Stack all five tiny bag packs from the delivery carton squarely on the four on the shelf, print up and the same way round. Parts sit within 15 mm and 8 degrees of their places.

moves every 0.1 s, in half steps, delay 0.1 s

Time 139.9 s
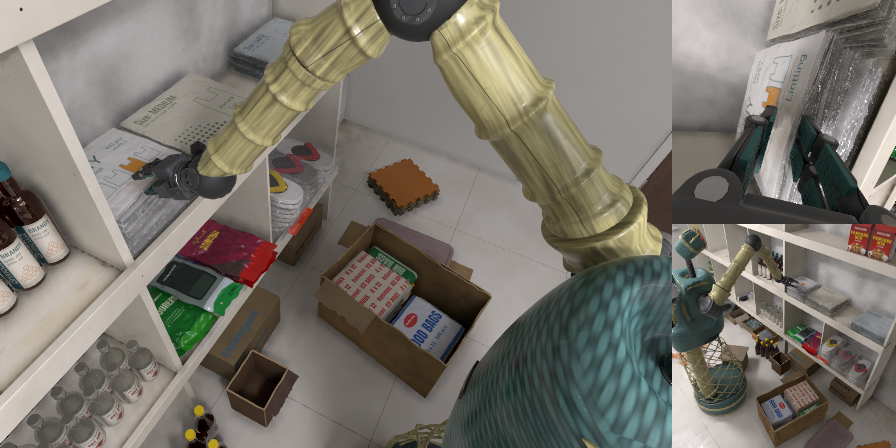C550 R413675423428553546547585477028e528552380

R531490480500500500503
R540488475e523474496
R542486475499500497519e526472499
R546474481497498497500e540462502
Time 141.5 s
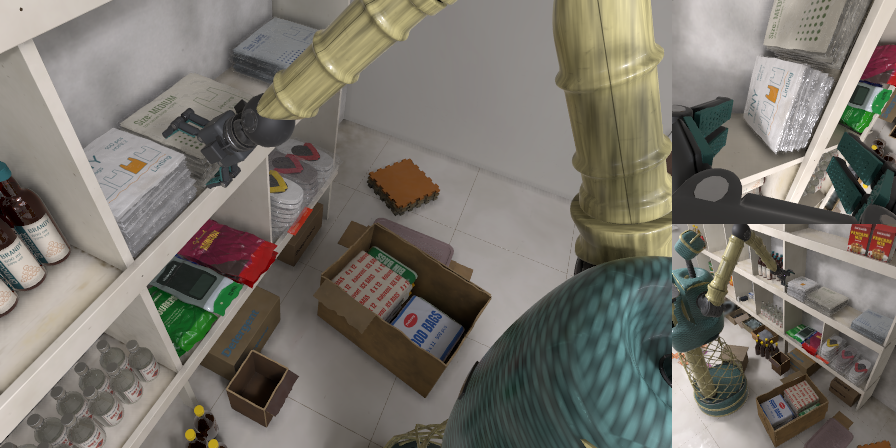C550 R441651417430564532559576474112e560526379

hold
hold
hold
R500498500
hold
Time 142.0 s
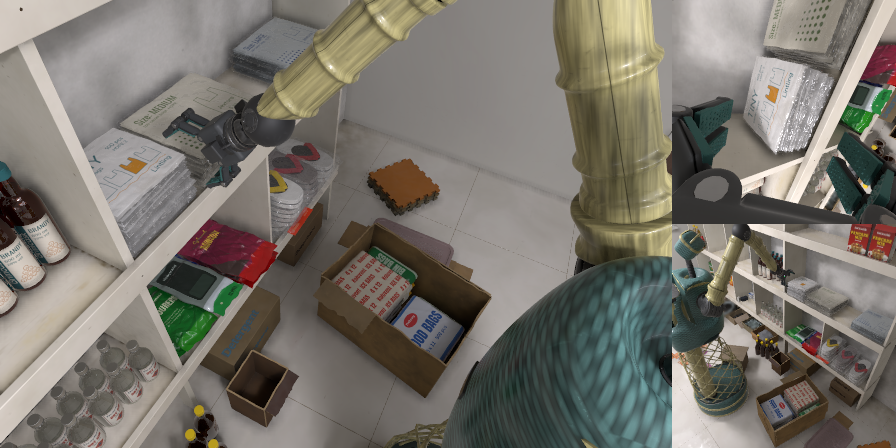C550 R441651417430564532559576474112e560526379

hold
hold
hold
hold
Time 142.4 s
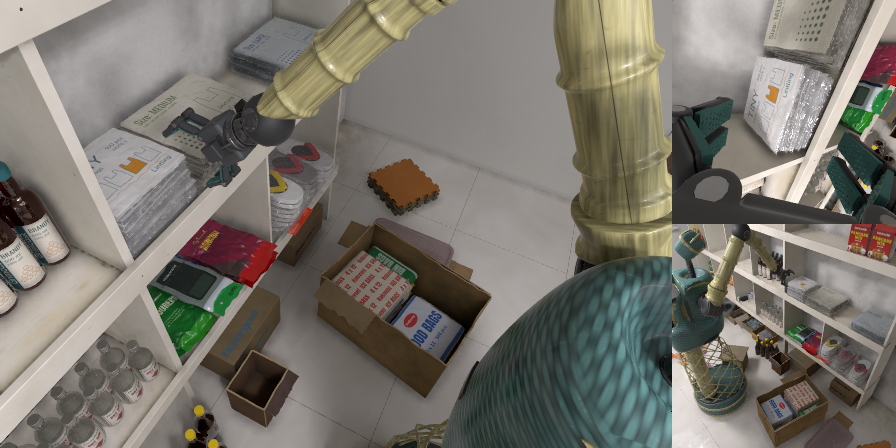C550 R441651417430564532559576474112e560526379

hold
hold
hold
hold
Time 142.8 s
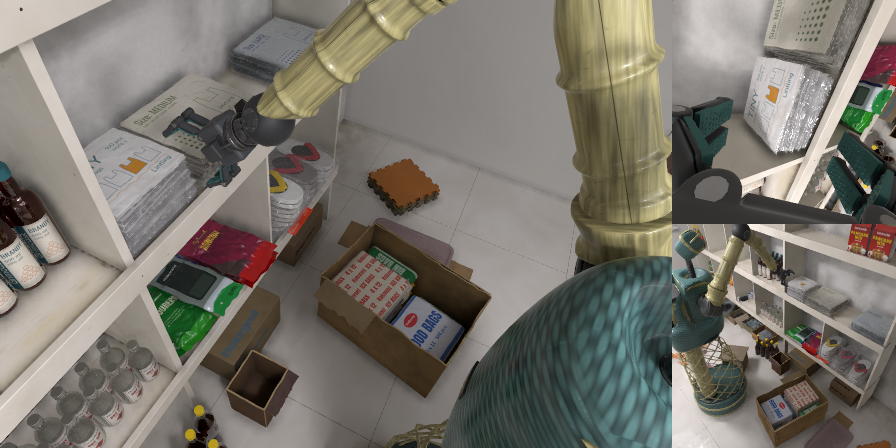C550 R441651417430564532559576474112e560526379

done
